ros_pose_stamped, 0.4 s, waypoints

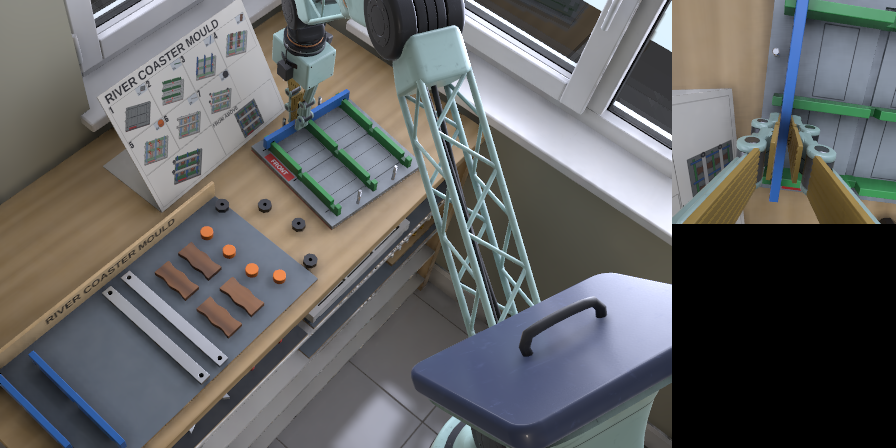R 850 -409 871, 0 0 -100, -99 14 0, 11. Camera 72 567 2289, 30 -47 -83, -76 -65 9
pose: {position: {x: 0.8496, y: -0.4088, z: 0.8710}, orientation: {x: -0.656, y: 0.755, z: 0.001, w: 0.001}}
gripper: {position: 0.0110}

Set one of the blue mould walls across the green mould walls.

pose: {position: {x: 0.8495, y: -0.4086, z: 0.8605}, orientation: {x: -0.656, y: 0.755, z: 0.000, w: 0.001}}
gripper: {position: 0.0000}
